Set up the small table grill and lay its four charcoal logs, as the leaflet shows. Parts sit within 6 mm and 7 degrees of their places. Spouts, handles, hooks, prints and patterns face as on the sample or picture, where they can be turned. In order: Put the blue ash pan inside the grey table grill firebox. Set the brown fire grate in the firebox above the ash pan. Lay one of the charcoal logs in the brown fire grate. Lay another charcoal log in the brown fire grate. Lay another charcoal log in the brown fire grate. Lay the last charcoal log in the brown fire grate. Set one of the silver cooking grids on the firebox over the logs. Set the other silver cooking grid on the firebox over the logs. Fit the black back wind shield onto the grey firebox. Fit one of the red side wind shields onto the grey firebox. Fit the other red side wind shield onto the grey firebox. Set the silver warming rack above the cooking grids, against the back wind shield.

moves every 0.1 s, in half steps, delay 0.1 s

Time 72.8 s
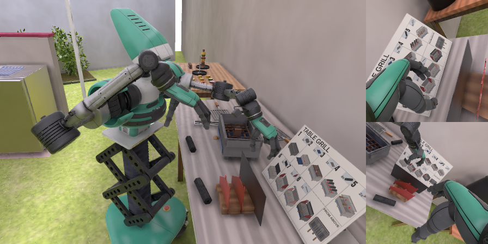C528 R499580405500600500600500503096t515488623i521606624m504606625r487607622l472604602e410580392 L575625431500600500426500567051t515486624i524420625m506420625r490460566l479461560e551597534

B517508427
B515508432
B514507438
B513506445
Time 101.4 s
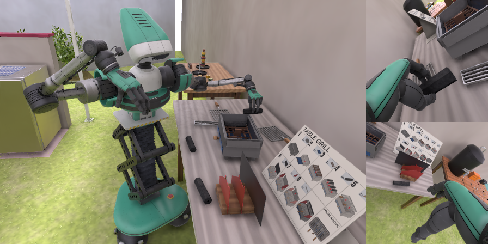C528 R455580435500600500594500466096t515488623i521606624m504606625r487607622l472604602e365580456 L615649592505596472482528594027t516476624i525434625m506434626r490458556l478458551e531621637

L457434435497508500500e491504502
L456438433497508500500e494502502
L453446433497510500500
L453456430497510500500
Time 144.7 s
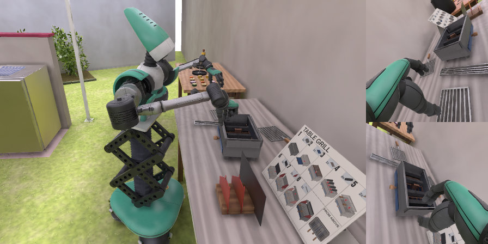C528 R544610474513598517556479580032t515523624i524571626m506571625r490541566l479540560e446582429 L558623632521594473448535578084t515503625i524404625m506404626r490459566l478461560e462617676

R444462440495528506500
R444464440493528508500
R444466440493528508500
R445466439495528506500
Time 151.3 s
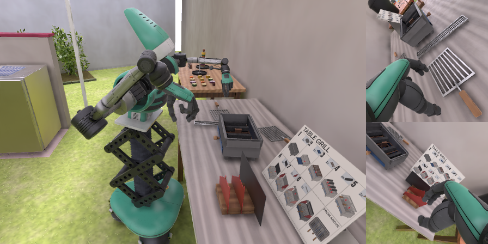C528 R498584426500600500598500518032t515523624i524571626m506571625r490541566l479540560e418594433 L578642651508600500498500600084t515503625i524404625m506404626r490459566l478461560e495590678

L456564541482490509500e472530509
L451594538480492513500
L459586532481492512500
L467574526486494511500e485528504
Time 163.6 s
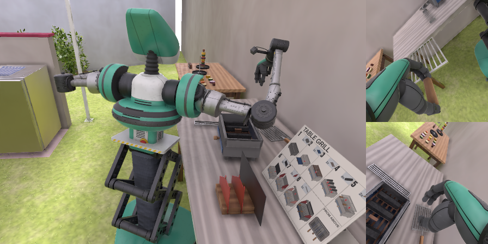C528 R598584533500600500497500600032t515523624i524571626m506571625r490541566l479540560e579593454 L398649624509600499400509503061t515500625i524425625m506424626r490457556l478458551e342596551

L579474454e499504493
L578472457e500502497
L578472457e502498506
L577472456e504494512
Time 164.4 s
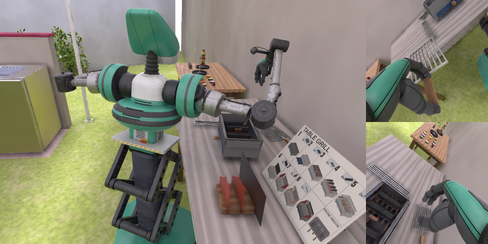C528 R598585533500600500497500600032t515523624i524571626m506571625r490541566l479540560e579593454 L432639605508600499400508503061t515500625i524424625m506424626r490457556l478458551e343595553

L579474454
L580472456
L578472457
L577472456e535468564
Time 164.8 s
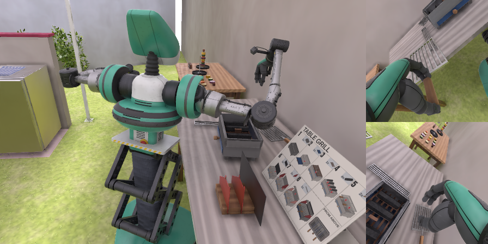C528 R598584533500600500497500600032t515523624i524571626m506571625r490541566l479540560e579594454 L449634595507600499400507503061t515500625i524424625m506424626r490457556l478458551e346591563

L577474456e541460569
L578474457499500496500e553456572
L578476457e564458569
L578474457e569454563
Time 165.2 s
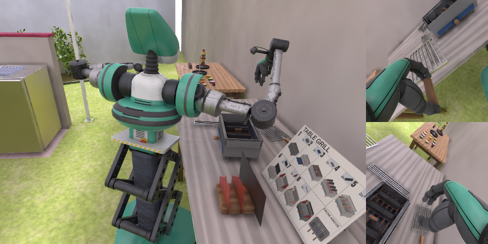C528 R598585533500600500497500600032t515523624i524571626m506571625r490541566l479540560e578593453 L466629586506600499400507503061t515500625i524424625m506424626r490457556l478458551e356583578

Re504502502 L577476456e577452557
L576480454
L577484456500500497500
L579478459
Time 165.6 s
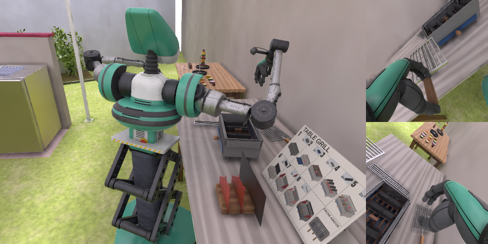C528 R598585533500600499497501600032t515523624i524571626m506571625r490541566l479540560e578593454 L483625576506600499400506503061t515500625i524424625m506424626r490457556l478458551e372572592

L578488457
L577492456e600464521
L578496457e601466513
L578498460
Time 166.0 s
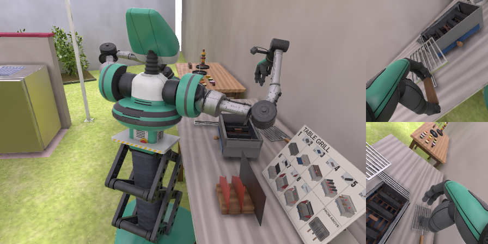C528 R598585533500600500497500600032t515523624i524571626m506571625r490541566l479540560e579593454 L500622566506600499400506503061t515500625i524424625m506424626r490457556l478458551e395563599

L578502460
L577504458
L577506458500500497500e595490489
L576508461e594490481
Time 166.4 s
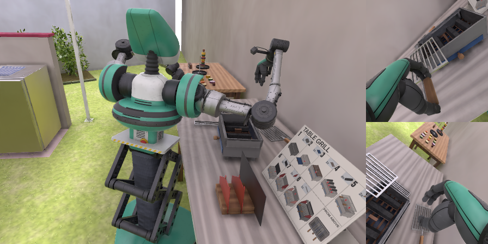C528 R598585533500600500497500600032t515523624i524571626m506571625r490541566l479540560e579593454 L517623557506600499400506503061t515500625i524424625m506424626r490457556l478458551e417559600

L573510464e587504481
L567508466e575512483
L559506472e567510479
L551506478e554506478
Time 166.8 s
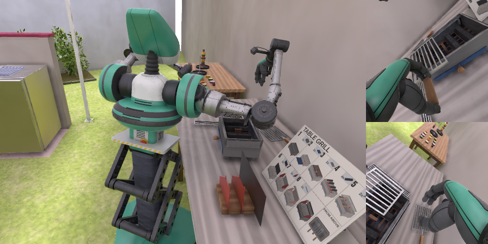C528 R598585533500600500497500600032t515523624i524571626m506571625r490541566l479540560e579593454 L532626548505600499400505504061t515500625i524424625m506424626r490457556l478458551e437559596

L539504482
L530504487
L521498491
L511498494
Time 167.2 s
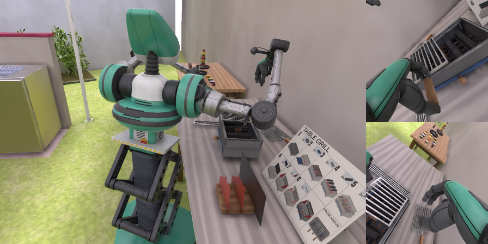C528 R598585533500600500497500600032t515523624i524571626m506571625r490541566l479540560e579594454 L542628543505600499400505504061t515500625i524424625m506424626r490457556l478458551e446560592

L504496499
hold
hold
hold
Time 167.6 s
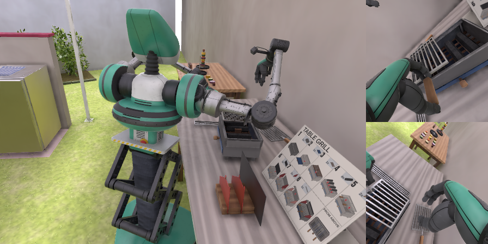C528 R598585533500600500497500600032t515523624i524571626m506571625r490541566l479540560e579593454 L543628542506600499400506503061t515500625i524424625m506424626r490457556l478458551e448561591

L500498503
L501500507
L500502510502502496500t502458495
L499508506
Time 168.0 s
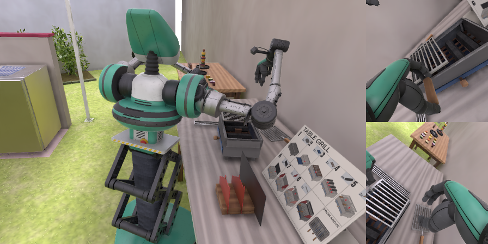C528 R598585533500600500497500600032t515523624i524571626m506571625r490541566l479540560e579593454 L544629543506600500400506504061t515500625i524424625m506424626r490457556l478458551e448561591

L500512503500500497500
L500514500
L500512500e504516505
L503510500e506528508
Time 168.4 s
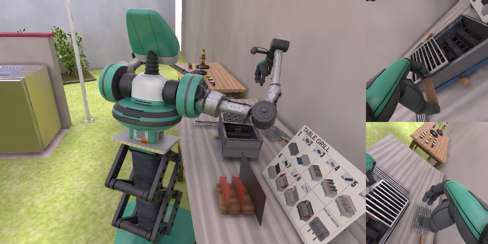C528 R598585533500600500497500600032t515523624i524571626m506571625r490541566l479540560e579594454 L544632544506600500400506504061t514500625i524425625m506424626r490457556l478458551e448562592

L506504501e503526508
L506502501e504522505
L506500501e502522506
L503500500501500494500e502524506
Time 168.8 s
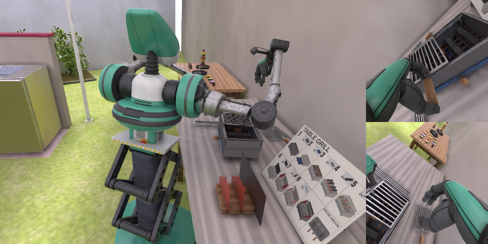C528 R598585533500600500497500600032t515523624i524571626m506571625r490541566l479540560e579594454 L545634544506600500400505504061t514500625i524425625m506424626r490457556l478458551e449568593

L500502500499500493500e496522508
L498504501499500493500e493520511
L497504502499500493500t504458495i498520495
L497508502499500493500
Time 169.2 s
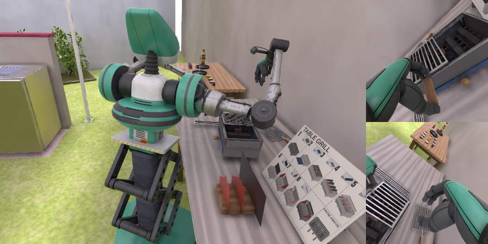C528 R598585533500600500497500600032t515523624i524571626m506571625r490541566l479540560e579593454 L545635544508600500400508504061t514500625i524425625m506424626r490457556l478458551e449571595

L497500502499500493500
L496504501499502493500
L496504501
hold
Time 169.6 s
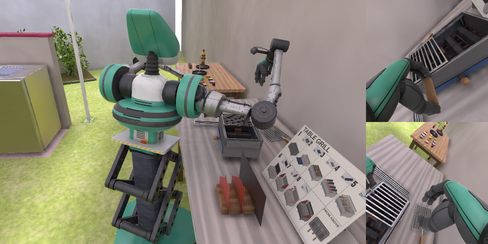C528 R598584533500600500497500600032t515523624i524571626m506571625r490541566l479540560e579594454 L544637545511599500401511504061t515500625i525425625m507424626r490457556l478458551e448574596

L498500501
hold
hold
L497500500500498500500t502468498i498515497m499515496
Lt501489501i499505499m500505499
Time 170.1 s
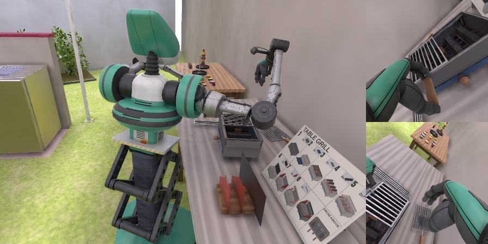C528 R598585533500600500497500600032t515523624i524571626m506571625r490541566l479540560e579594454 L544637545511599500401511505061t515500625i525425625m507424626r490457556l478458551e447574596

Lt500501500i500499500m500499500
L500500500t500501500i500499500m500499500
Lt500502500i500498500m500498500
Lt500502500i500498500m500498500
Lt500505500i500493500m500493500r500501501l500501501
Li499485500m500486499r500501502
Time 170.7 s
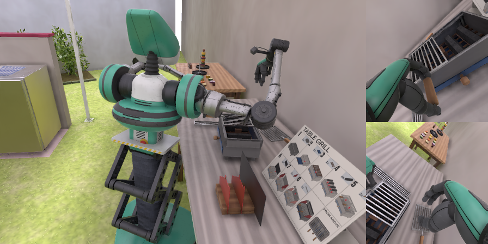C528 R598585533500600500497500600032t515523624i524571626m506571625r490541566l479540560e579594454 L544637545511599500401511504067t515503624i525422625m506422626r490457556l478458551e447574596

Lt500502500i499482499m500482498r500502506l500501504
Lt500498500i498485498m500485498r500501504
Lt500497500i499491498m500493499r501502504l501501506
Lt500496500m500502501r501502503
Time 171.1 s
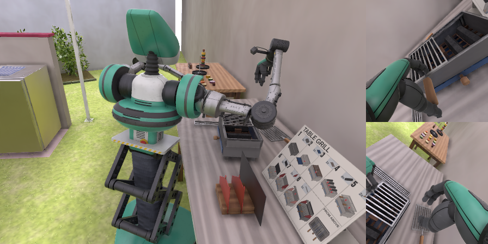C528 R598585533500600500497500600032t515523624i524571626m506571625r490541566l479540560e579594454 L544637545511599500401511504087t515507624i524404625m506404624r490459561l478460554e447574596

Lt500496500i500503501m500505501r500501503l501501504
Lt500496500i500506502m500505501
Lt500501500i500507501m500502500r500499503
Lt500490501i500508501m500505500r500499501
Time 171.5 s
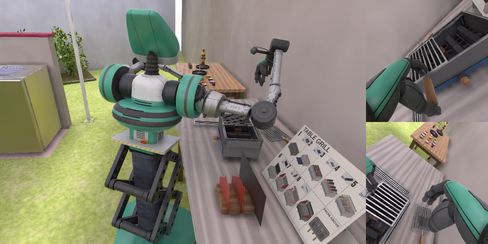C528 R598585533500600500497500600032t515523624i524571626m506571625r490541566l479540560e579594454 L544637545511599500401511504083t515503624i523403625m506406625r490461564l479461559e447574596

Lt501477501i499513501m500510499r500499498l500500498
Lt501467499i499515501m500514499r500500497l501500497
Lt501474500i499510500m500509499r500500497
L506496501t501481500m500504500r500500497l501499497
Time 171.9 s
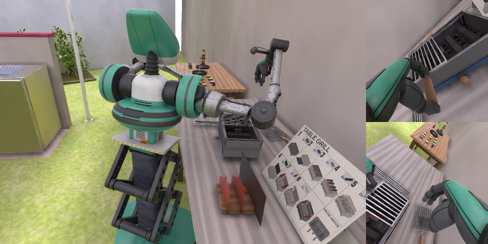C528 R598584533500600500497500600032t515523624i524571626m506571625r490541566l479540560e579594454 L543637545511599500401511504068t515498625i523416626m506415625r490460563l479461558e447574596

L506492501t501489499i500502499m500502500r500500497
L503484500t501492499i500500499m500500501r500500497l500500498
L502476499t501495500i500499500m500499501r500499497l500500498
L499468498t500497500i500498500m500498500
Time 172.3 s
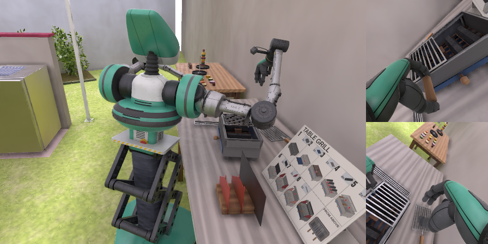C528 R598585533500600500497500600032t515523624i524571626m506571625r490541566l479540560e579594454 L543636545511599500401511504064t515495625i523416625m506416625r490460560l479460555e447574596

L497464500t500499500i500498500r499498499l500499499
L497470500t501500500m500499499r499499501l500499501
L497480500t500498500i500501500m500501500r500500503l500500502
L500490500t500505500i500494500m500494500r500501505l500501504
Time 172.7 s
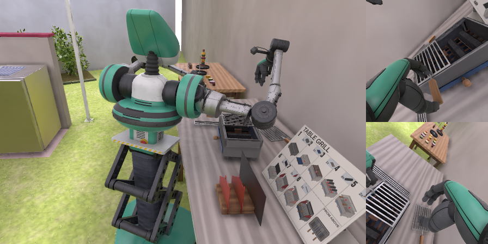C528 R598585533500600500497500600032t515523624i524571626m506571625r490541566l479540560e579594454 L543630545511599500401511504065t515494625i524414625m506414625r490458558l478459553e446571596

L500496500
hold
Lr500500502l500500502
Lt500504500i500496500m500496500r500500502
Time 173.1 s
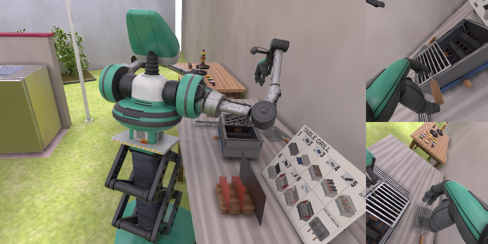C528 R598585533500600500497500600032t515523624i524571626m506571625r490541566l479540560e579594454 L543629545511599500401511504076t515499625i524408625m506408625r490459563l478461557e445570596

L500494500i500496500m500496500r500500502e500492497
L500486500r500500502l501500501e498486497
L500476500
L500470500
L499468498
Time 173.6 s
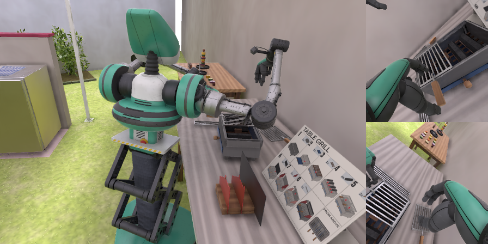C528 R598584533500600500497500600032t515523624i524571626m506571625r490541566l479540560e579593454 L543626545511599500401511504083t515502625i524404625m506404625r490460566l479461559e445568596

L500468500
L498474501
L500484500
L500492500
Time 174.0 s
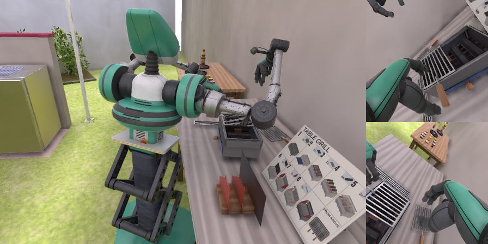C528 R598585533500600500497500600032t515523624i524571626m506571625r490541566l479540560e579594454 L543619545511599500401511504083t515502625i524404625m506404625r490460566l479461559e444566595

hold
hold
hold
B500500498
B499500492
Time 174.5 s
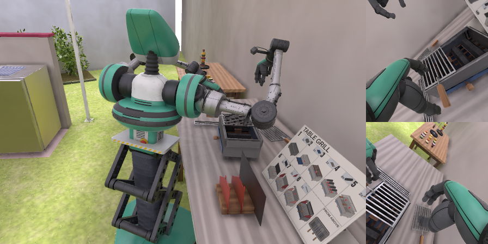C528 R598585533500600500497500600032t515523624i524571626m506571625r490541566l479540560e579594454 L543619545511599500401511504083t515502625i524404625m506404625r490460566l479461559e444566595

B499501482
B498502472
B497502464
B496502456
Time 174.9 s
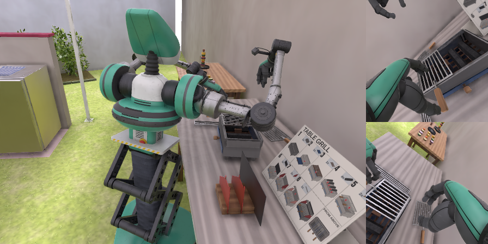C528 R599585526500600500502500600032t515523624i524571626m506571625r490541566l479540560e576593448 L545619541511599499401511509083t515502625i524404625m506404625r490460566l479461559e448566596

B496502447
L499500498 B496502440
B495503434
B495504429
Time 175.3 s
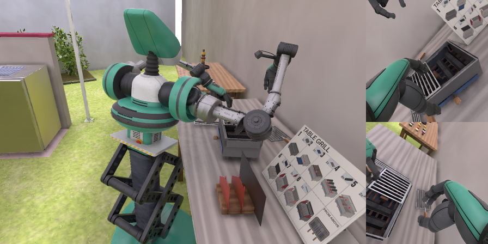C528 R600585503500600500517500598032t515523624i524571626m506571625r490541566l479540560e565593429 L548619525511599497404511524083t515502625i524404625m506404625r490460566l479461559e462566595

B494504425
B494503421
B494503419
B494504418
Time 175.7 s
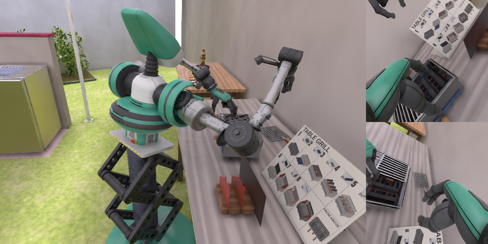C528 R594584470500600500539500592032t515523624i524571626m506571625r490541566l479540560e544594406 L549619503510599495411511545083t515502625i524404625m506404625r490460566l479461559e480566590

B494504419
B494504420
B494504422
B494504425
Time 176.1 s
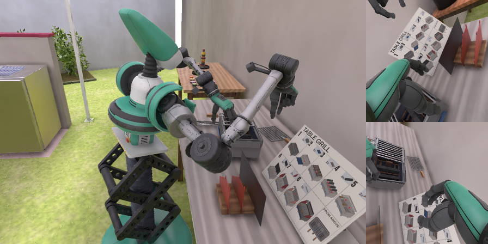C528 R580585436500600500560500580032t515523624i524571626m506571625r490541566l479540560e516594386 L545619479509599493425511565083t515502625i524404625m506404625r490460566l479461559e499566581

B495503430
B496503436
B496503443
B496502450
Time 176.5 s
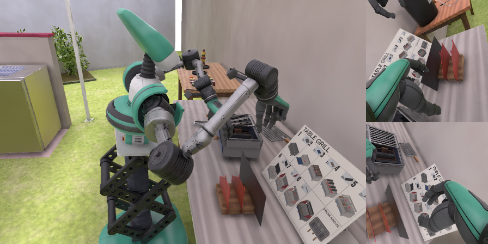C528 R562585410500600500576500565032t515523624i524571626m506571625r490541566l479540560e488594375 L536619460507599491440511579083t515502625i524404625m506404625r490460566l479461559e513566569

B497501457
B497501466
B498501475
B499501485
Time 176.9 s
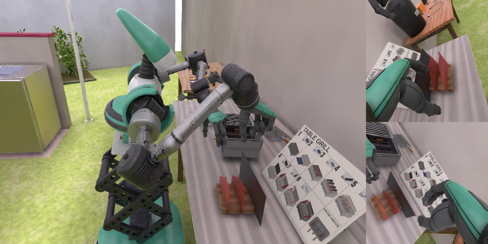C528 R547585396500600500584500555032t515523624i524571626m506571625r490541566l479540560e470594371 L529619449506599490451511587083t515502625i524404625m506404625r490460566l479461559e521566560

B500501493
B500500494
B501500488
B502501478
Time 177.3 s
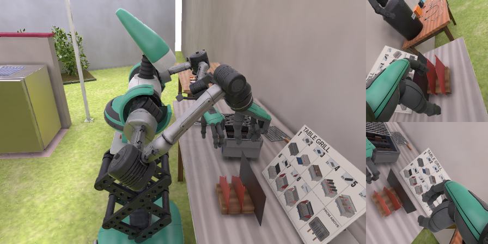C528 R544584393500600500586500552032t515523624i524571626m506571625r490541566l479540560e466594371 L527619447505599490454511588083t515502625i524404625m506404625r490460566l479461559e522566558

B502502469
B503502460
B504502452
B504502445
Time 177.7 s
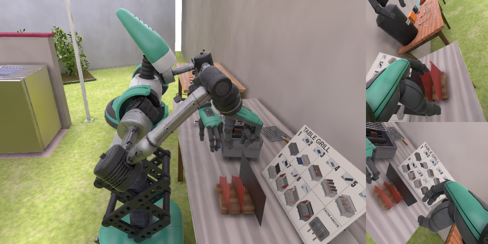C528 R535585385500600500590500544032t515523624i524571626m506571625r490541566l479540560e455593370 L523619441504599490462511592083t515502625i524404625m506404625r490460566l479461559e528566552

B505502438
B506502432
B506502427
B506502424
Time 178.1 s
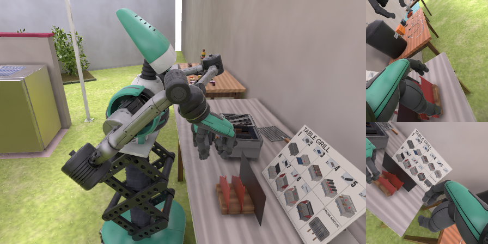C528 R515585372500600500596500527032t515523624i524571626m506571625r490541566l479540560e434594372 L514619428502599489480511597083t515502625i524404625m506404625r490460566l479461559e539566537

B506503421
B506503419
B506503418
B507503418
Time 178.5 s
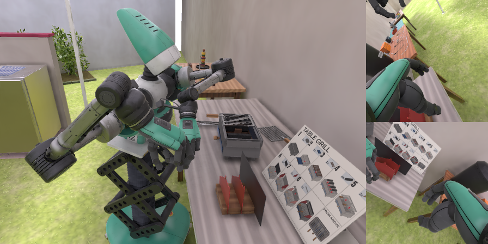C528 R486585361500600500600500503032t515523624i524571626m506571625r490541566l479540560e407594380 L498619416500599489503511599083t515502625i524404625m506404625r490460566l479461559e548566515

B507503420
B506502422
B506502426
B505502430
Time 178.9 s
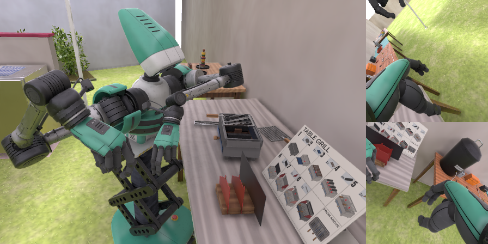C528 R455585356500600500598500479032t515523624i524571626m506571625r490541566l479540560e383594394 L480619407497599489527511596083t515502625i524404625m506404625r490460566l479461559e552566491

B505503436
B504502442
B504502449
B504502457
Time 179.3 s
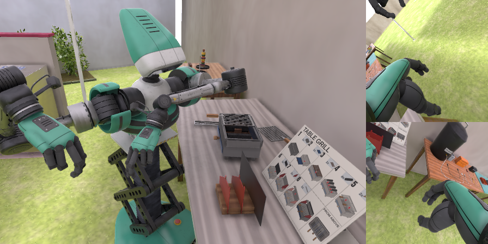C528 R429585359500600500592500460032t515523624i524571626m506571625r490541566l479540560e366594409 L463619403495599490545511588083t515502625i524404625m506404625r490460566l479461559e551566472

B503502465
B502501473
B501500483
B501500492
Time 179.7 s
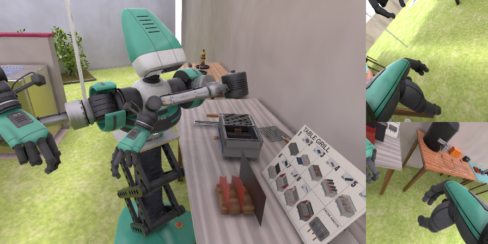C528 R415585362500600500587500451032t515523624i524571626m506571625r490541566l479540560e358594420 L454619403494599491555511583083t515502625i524404625m506404625r490460566l479461559e549566461

hold
hold
hold
hold
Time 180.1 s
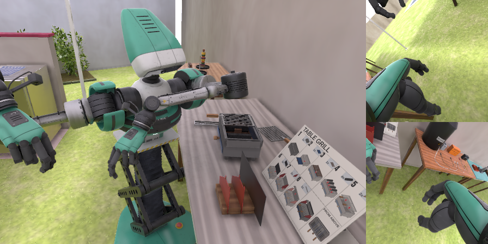C528 R413585363500600500586500449032t515523624i524571626m506571625r490541566l479540560e357594421 L453619403494599491556511582083t515502625i524404625m506404625r490460566l479461559e548566460

hold
L507500499500498500500
L519500498500494500500
L536500497500486500500
